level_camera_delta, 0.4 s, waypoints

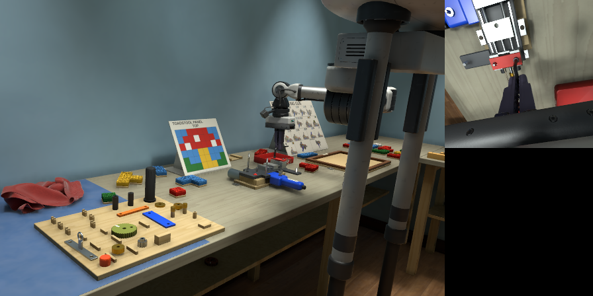R 246 276 1440, 5 100 -3, -73 6 68, 4. Base. Camera 397, 1 20 98, 100 -7 0

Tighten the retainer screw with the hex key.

R503503497499516500496 B500500500
